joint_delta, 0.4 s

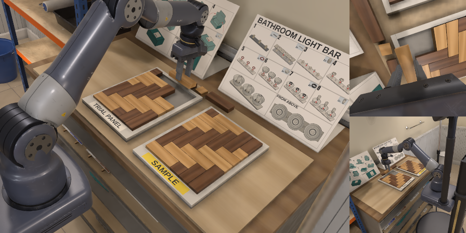R joints -7 58 47 1 81 98, 646 70 86, -9 0 -100, -100 2 9, 34. Torso joints 526. Base. Camera -104 -591 741, 56 51 -65, 72 -69 8

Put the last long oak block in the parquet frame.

R452513493503503539467 B500500500
